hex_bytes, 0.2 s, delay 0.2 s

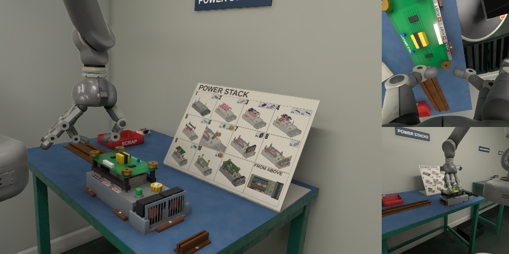R -245 253 801, 0 100 0, -90 0 -44, 31, tips 0 -28 158, 30 124 157, 0 27 160, -30 122 159. Base. Camera 391, 1 24 97, 100 -6 0

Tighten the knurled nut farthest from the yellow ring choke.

7FE801827800800800CB4800800800800800800800800800800800800800800800
